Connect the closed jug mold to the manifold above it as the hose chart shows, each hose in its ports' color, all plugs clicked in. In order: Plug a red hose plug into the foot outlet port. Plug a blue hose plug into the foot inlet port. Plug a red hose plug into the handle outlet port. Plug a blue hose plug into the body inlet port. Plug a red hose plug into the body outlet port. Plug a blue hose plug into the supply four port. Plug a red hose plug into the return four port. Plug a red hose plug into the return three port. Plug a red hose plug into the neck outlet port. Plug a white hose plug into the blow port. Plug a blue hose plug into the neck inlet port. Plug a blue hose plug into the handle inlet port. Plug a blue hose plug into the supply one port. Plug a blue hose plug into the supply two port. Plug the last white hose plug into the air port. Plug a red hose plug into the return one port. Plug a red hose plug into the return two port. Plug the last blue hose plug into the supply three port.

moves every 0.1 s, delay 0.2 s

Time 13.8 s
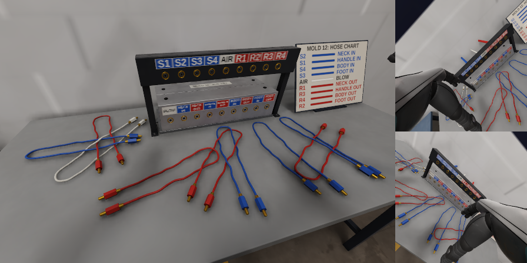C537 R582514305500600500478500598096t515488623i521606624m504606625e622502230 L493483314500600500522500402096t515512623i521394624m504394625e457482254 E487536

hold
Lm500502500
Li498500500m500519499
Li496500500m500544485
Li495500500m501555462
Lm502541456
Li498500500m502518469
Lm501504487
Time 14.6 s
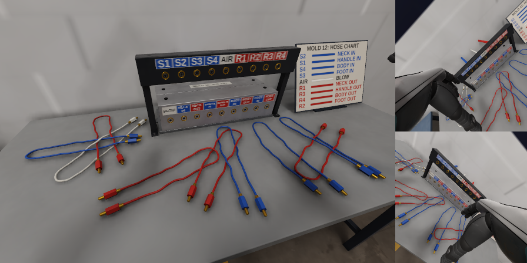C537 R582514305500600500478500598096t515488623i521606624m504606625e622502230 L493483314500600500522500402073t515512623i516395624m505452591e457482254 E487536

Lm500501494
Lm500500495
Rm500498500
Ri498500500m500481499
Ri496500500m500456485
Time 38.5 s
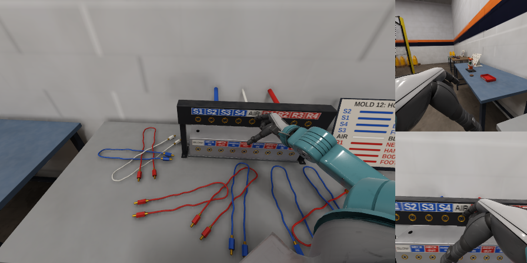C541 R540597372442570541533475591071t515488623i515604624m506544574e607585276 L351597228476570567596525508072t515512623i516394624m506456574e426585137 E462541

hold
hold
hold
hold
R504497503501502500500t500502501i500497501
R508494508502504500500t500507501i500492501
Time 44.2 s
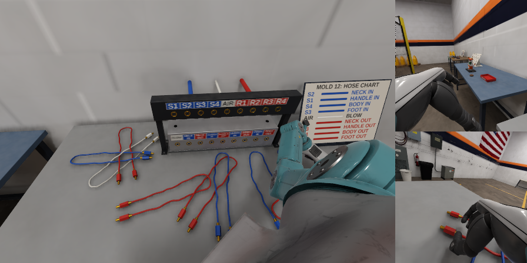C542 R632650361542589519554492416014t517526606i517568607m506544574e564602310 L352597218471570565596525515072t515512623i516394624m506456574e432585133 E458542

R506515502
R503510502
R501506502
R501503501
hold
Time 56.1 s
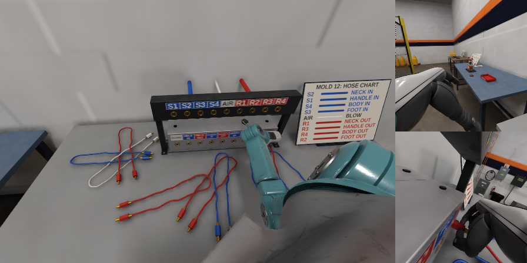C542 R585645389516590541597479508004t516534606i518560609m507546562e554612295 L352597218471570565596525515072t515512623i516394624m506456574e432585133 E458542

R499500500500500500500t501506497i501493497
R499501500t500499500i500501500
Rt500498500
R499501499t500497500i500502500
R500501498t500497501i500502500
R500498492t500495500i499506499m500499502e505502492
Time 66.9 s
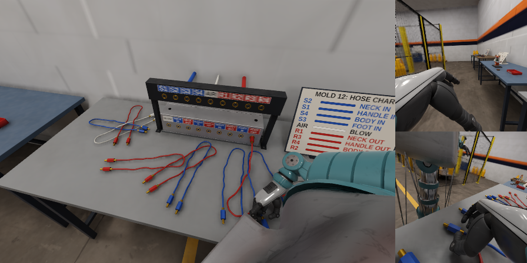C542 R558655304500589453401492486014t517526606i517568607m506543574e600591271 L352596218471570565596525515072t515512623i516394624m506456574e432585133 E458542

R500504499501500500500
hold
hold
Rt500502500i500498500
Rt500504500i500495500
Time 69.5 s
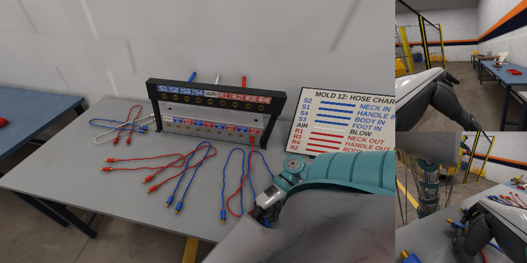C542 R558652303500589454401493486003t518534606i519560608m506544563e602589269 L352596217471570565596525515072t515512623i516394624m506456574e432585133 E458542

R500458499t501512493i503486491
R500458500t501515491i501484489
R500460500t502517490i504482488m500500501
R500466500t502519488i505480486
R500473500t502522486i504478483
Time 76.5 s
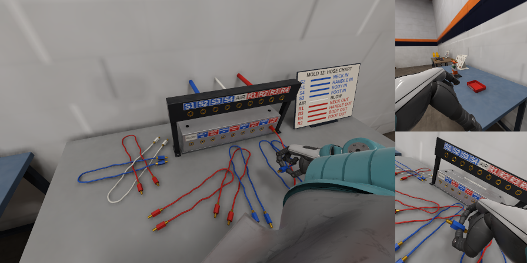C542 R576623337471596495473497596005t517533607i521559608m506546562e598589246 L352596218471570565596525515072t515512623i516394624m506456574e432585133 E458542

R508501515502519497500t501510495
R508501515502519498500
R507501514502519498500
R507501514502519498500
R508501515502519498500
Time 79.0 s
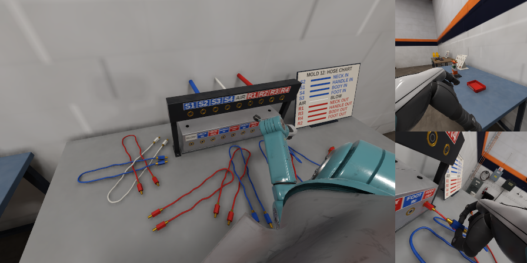C542 R593637386514595527594479527004t518533607i519559608m506545563e559611294 L352596217471570565596525515072t515512623i516394624m506456574e432585133 E458542

R495514517t503524485i504478484e497495514
R497508511i505478484
R498504506t503522486i505479485
R499502503t502520488i504481487m500500499
Rt501516491i503484490m500501498
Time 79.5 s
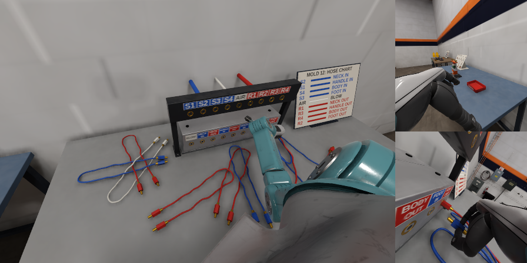C542 R590644394514595527594478527004t519533607i518559608m506545563e558609301 L352596217471570565596525515072t515512623i516394624m506456574e432585133 E458542

Rt501512494i503488493
Rt501510494i502489493
Rm500500501
hold
hold
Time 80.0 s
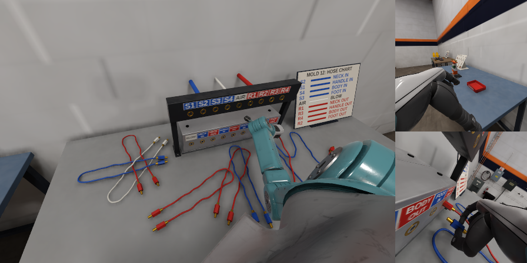C542 R590644395514595528594478527004t519533607i520559608m506546561e558609301 L352596217471570565596525515072t515512623i516394624m506456574e432585133 E458542

R499500503499500500500
R498500507497501499500
R496500513494501499500
R494501516493501498500
R495500514494501498500t501511494i502488492
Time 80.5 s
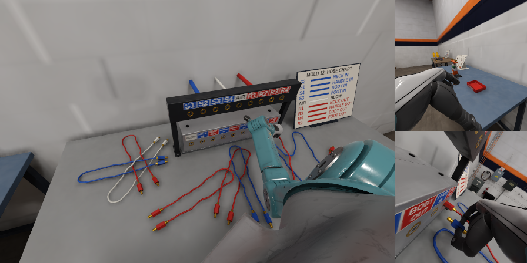C542 R589644397515596523594479527004t519533606i519559608m506546562e556607306 L352596217471570565596525515072t515512623i516394624m506456574e432585133 E458542

R496500510496501499500t501510495i501489493
R498499506
R499500503i499488493
hold
hold
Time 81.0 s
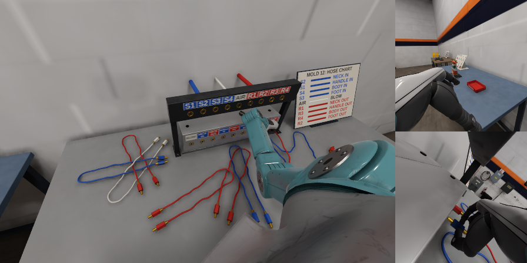C542 R588644402517597517594479527005t519533607i518559608m506546562e554602313 L352596217471570565596525515072t515512623i516394624m506456574e432585133 E458542

hold
R499500501
R498500501
R498500502
R498500503
R499499504
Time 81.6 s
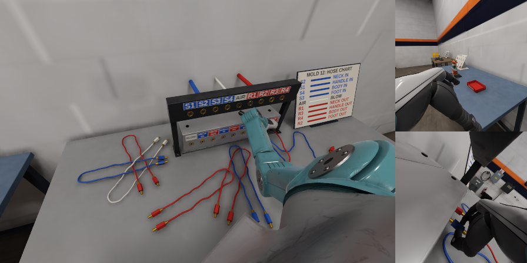C542 R587644403517597517594479527005t519533607i518559608m506546562e554602314 L352596217471570565596525515072t515512623i516394624m506456574e432585133 E458542

R499499503
R500500502
R501501502
R500501502
R499500501t501513492i503487492
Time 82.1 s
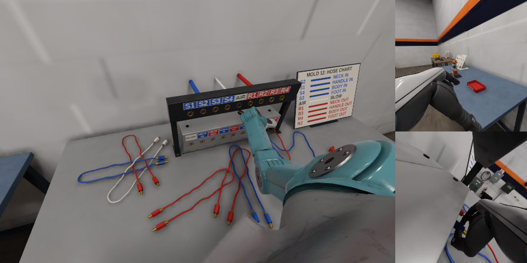C542 R587644404517597517594479527005t519532607i518559608m506546562e554601315 L352596218471570565596525515072t515512623i516394624m506456574e432585133 E458542

Rt501516490i503485490
R499500501t501518489i503483488
Rt501520488i502480486
Rt502522486i503478484
Rt502523484i504478483
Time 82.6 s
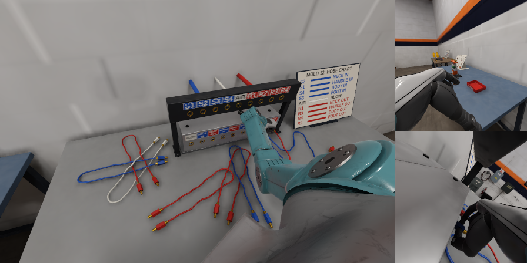C542 R587644404517597517594479527004t519533606i519559608m506546562e553601316 L352596217471570565596525515072t515512623i516394624m506456574e432585133 E458542

hold
R499500501
R498499503502499501500
R497499505504499501500
R496498506506499502500
R496498507506499502500
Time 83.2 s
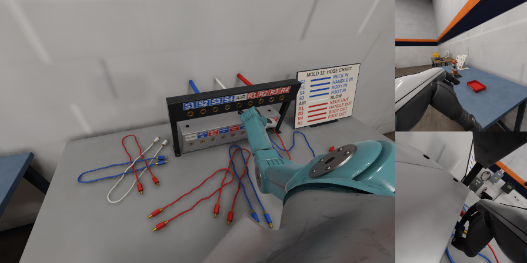C542 R587644405516597519594479527004t518533607i519560608m506546562e553601315 L352596218471570565596525515072t515512623i516394624m506456574e432585133 E458542

R496498506504499501500
hold
hold
hold
R497497506501500503500
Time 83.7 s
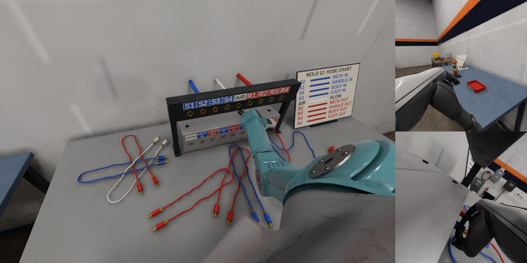C542 R586644406515596524594479527004t518534607i518560608m506546562e553602314 L352596218471570565596525515072t515512623i516394624m506456574e432585133 E458542

R497497507501500505500
R495496509502499499500
R494496510503499493500
R494497510501500499500
R494498510499500507500
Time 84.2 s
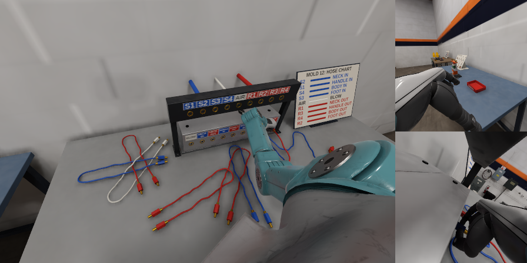C542 R586644407517595525594477526004t515534606i518560609m506546562e553602315 L352596218471570565596525515072t515512623i516394624m506456574e432585133 E458542

R494498510501499502500
R494497509504499494500
R494498508506498496500
R495498508508497503500
R496498506512496507500
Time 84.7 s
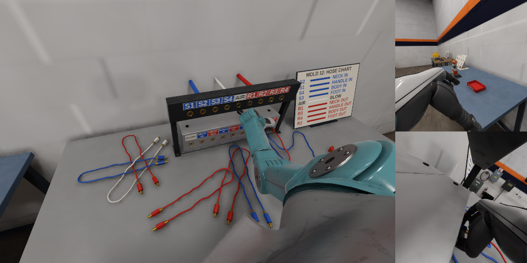C542 R586644408516594529594476525003t514535606i518561609m506546562e553602315 L352596218471570565596525515072t515512623i516394624m506456574e432585133 E458542

R496498505515496506500
R496497503511497503500
R496496503
hold
hold
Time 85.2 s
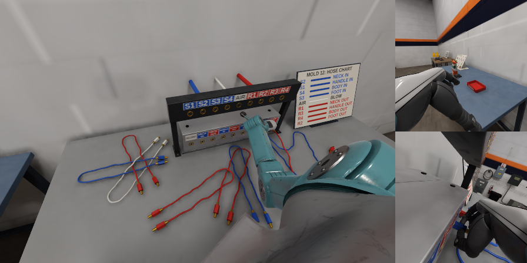C542 R585644409508590543594479526003t514535606i518561609m506546562e555606308 L352596217471570565596525515072t515512623i516394624m506456574e432585133 E458542

R498497501t505517490i504481487
R499499500501500500500t501506497i501493496
Rt500499500i500501500
hold
R499500499500499500500t500498500i500502500
R500500497t500497501i500502500
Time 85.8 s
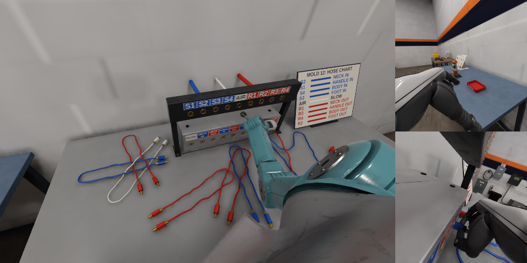C542 R586644409509589544594479525004t514534606i518562609m506546562e555606308 L352596218471570565596525515072t515512623i516394624m506456574e432585133 E458542

R503499492t500494500i499506499m500499502
R505496485t501492500i499508498m500498506
R507490476t502494500i499505499m500498507
R509485469t502497500m500499507
R511480464t502499500m500500506e513509468
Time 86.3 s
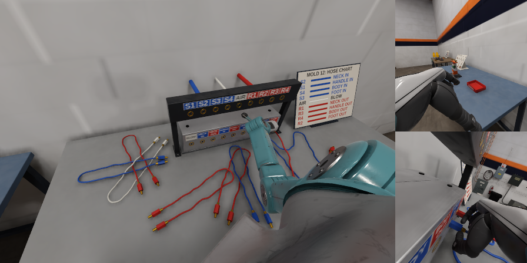C542 R587643404508590544594479526015t514527606i517569608m506544566e557609301 L352596217471570565596525515072t515512623i516394624m506456574e432585133 E458542

R511478464e514507469
R509482472i500499499m500500503
R506489483
R503495492
hold
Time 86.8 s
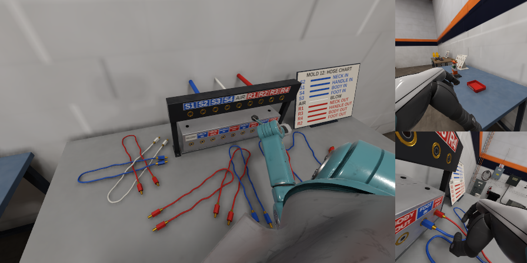C542 R591633387508589544594479526016t517525606i517569608m506543574e562613288 L352596218471570565596525515072t515512623i516394624m506456574e432585133 E458542

hold
hold
B499503505
B495513518
R499499499 B491527536
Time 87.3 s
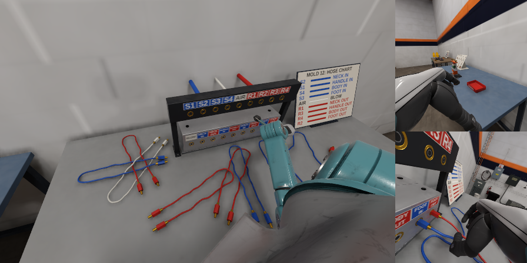C542 R592633386508590544594479526016t517525606i517569607m506543574e562613287 L352596217471570565596525515072t515512623i516394624m506456574e432585132 E458542

B487538550
B485543557
B485541557
B487535548
B491524533
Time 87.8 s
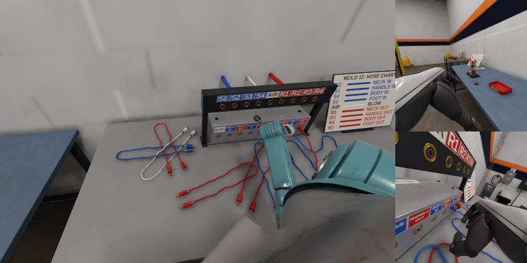C542 R592632386509590544594478526016t517525606i517569607m506543574e562613287 L352597218471570565596525515072t515512623i516394624m506456574e433585133 E458542

B496510515
hold
hold
hold
hold
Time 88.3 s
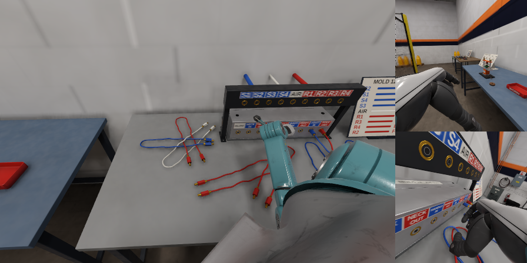C542 R592633386508590544594479526016t517525606i517569607m506543574e561613286 L352596217471570565596526515072t515512623i516394624m506456574e432585132 E458542

hold
hold
R500502500499498500500t500502500i500498500
R498504498497496500500t500504499i500497499m500500499
R497508497494493501500t500501500i500499500m500501500
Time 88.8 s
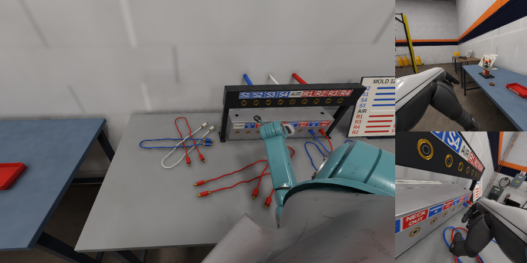C542 R592633386508590543594479527016t517525606i517569607m506543574e562613287 L352596217471570565596525515072t515512623i516394624m506456574e432585133 E458542

R495512496492491502500t501504499i501496499m500500499
R494515494490488502500t500499501i500500501m500500501
R493517492488485502500
R493517491488484502500
R493515491488484502500t500499500
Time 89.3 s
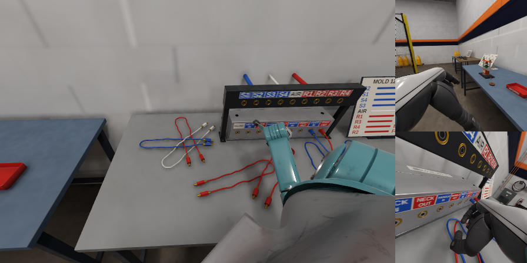C542 R589640383498596529587487547012t517527606i518567608m506543574e567612285 L352596218471570565596525515072t515512623i516394624m506456574e432585133 E458542

R492514491489484503500
R492513490489484503500
R492512489490484503500
R492511489490483503500
R493510488491483503500
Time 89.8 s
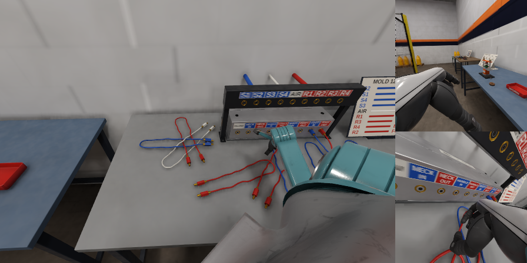C542 R584647377488599507569503572014t517526606i517567608m506543574e575609283 L352596218471570565596525515072t515512623i516394624m506456574e432585133 E458542

R492509487491483504500
R492508487492483504500
R492507487493482504500
R493505487493482504500
R493504486494482504500
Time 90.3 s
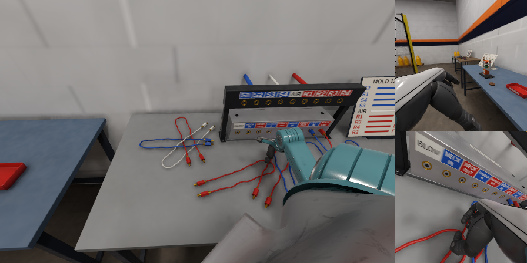C542 R579652369483598487542519589014t517526606i517567608m506543574e582605281 L352596218471570565596525515072t515512623i516394624m506456574e432585133 E458542

R492503486495482505500
R492502486495482506500
R493500486495482506500
R493500486496482506500
R493498486497482506500
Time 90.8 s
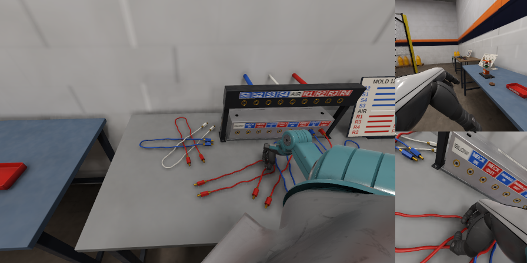C542 R575653360482594470505531595014t517526606i517567608m506543574e588602280 L352596218471570565596525515072t515512623i516394624m506456574e432585133 E458542

R493498486498482507500
R493496486499481507500
R493495486499482507500
R494494486500482508500
R494494487500482509500
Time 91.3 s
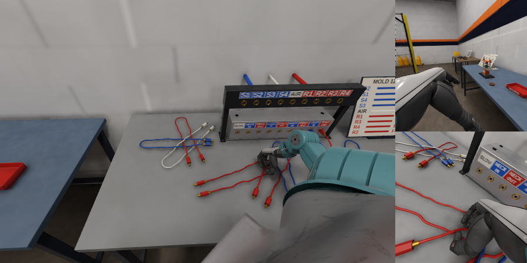C542 R571651353482591462473532591014t517526606i517567608m506543574e593598279 L352596218471570565596525515072t515512623i516394624m506456574e432585133 E458542

R494492487501483509500
R494491488502483509500
R494490488503483509500
R495489489503484510500
R495488489504484511500
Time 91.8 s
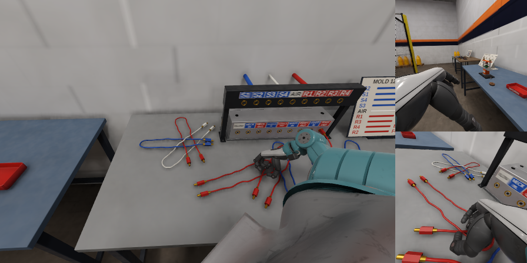C542 R567646345480589460438520576014t517526606i517567608m506543574e595596278 L352596218471570565596525515072t515512623i516394624m506456574e432585133 E458542

R495487490505485511500
R495487490505485511500
R495488491505486511500
R494495492505489510500
R495504493504492508500
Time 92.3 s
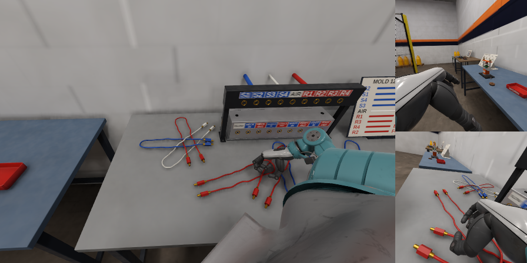C542 R565640341474589462419501558014t517526606i517567608m506543574e595596277 L352596218471570565596525515072t515512623i516394624m506456574e432585133 E458542

R495514493502495505500
R496519495501497502500
R497517496
R498512498
R499506499
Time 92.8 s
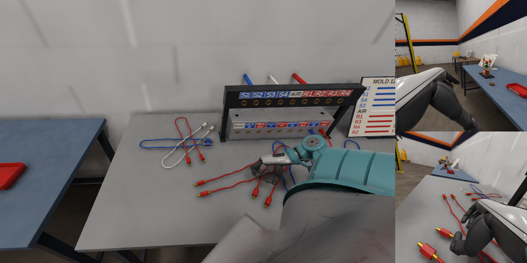C542 R562646338470588463414492551014t517526606i517567608m506543574e593598277 L352596217471570565596525515072t515512623i516394624m506456574e432585133 E458542

R500502500
hold
hold
R500502500500501497500
R499505501500503494500
R498508502499505490500
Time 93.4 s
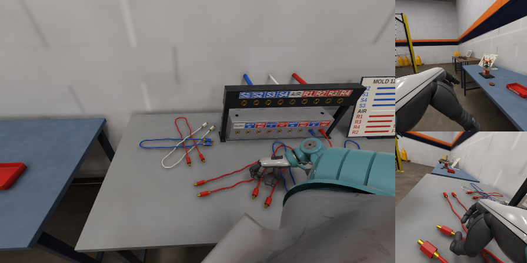C542 R562649338472589463415495552014t517526606i517567608m506543574e592599276 L352596218471570565596525515072t515512623i516394624m506456574e432585133 E458542

R497511503499505487500
R498514503499504489500
R500515501
R502513499502501501500
R504509497504501505500
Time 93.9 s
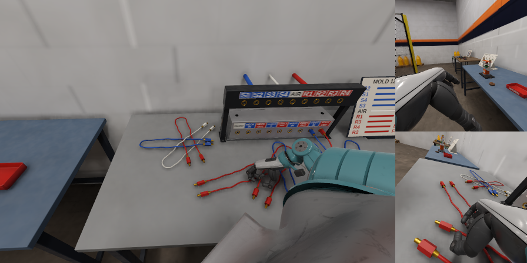C542 R562655339484592463418508557014t517526606i517567608m506543574e592599275 L352596218471570565596525515072t515512623i516394624m506456574e432585133 E458542

R506505495506501508500
R506503494507500509500
R501501494505500507500
R495500494
R492500493501500501500
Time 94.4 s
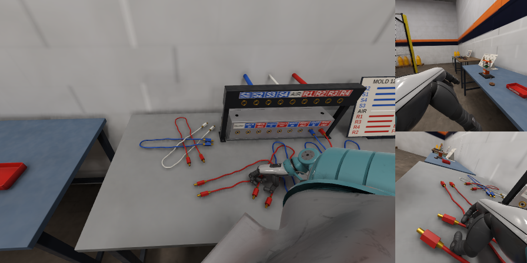C542 R563657337472592472419493558014t517526606i517567608m506543574e590601270 L352596218471570565596525515072t515512623i516394624m506456574e432585133 E458542

R492501492
R493501492
R493501493
R495501495t501500500
R497501497
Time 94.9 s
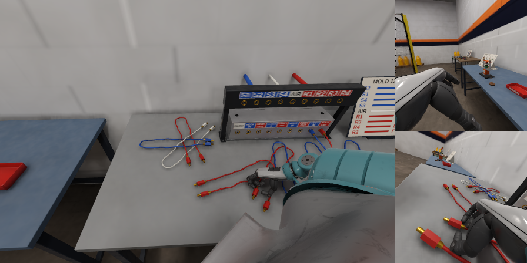C542 R559657333472592473419492558014t517526606i517567608m506543574e589602266 L352596218471570565596525515072t515512623i516394624m506456574e432585133 E458542

hold
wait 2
Rt500505500i500495500
hold
Ri500495500
Ri501495500
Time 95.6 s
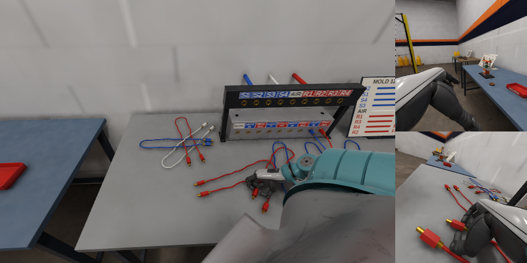C542 R559657332472592473419492558011t517528606i517565608m506543574e588602265 L352596218471570565596525515072t515512623i516394624m506456574e432585133 E458542

Rt500502500i501495500
Rt500498500i500499499
Rt501506496i501493495m500500498
Rt501503498i501496497m500500497
Rt501504498i501495498
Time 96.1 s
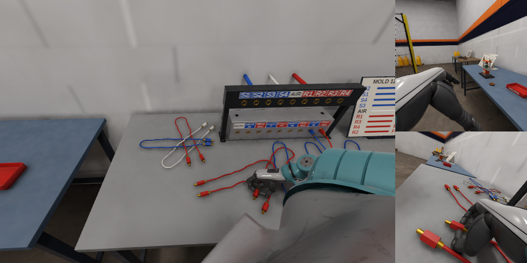C542 R558658332471592473419492558006t517531606i518560607m506543574e588602265 L352596218471570565596525515072t515512623i516394624m506456574e432585133 E458542

Rt500504499m500500498
Rt500505498i501493498m500500498
Rt500505498i501492497
Rt500506497i501491496m500500498
R500500500t500507497m500500497
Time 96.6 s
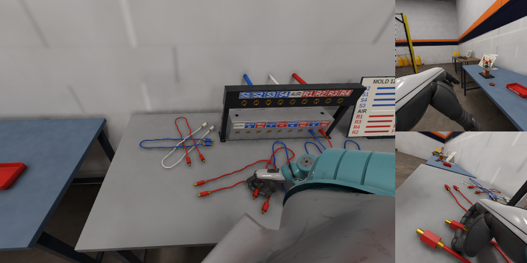C542 R558657332471592473419492558004t518532606i518560608m506543570e588602265 L352596218471570565596525515072t515512623i516394624m506456574e432585133 E458542

R500497500i502491495
R500491500t500508496i502490495m500500497
R500483500
R500474499t500509495i502489494m500501498
R500464500
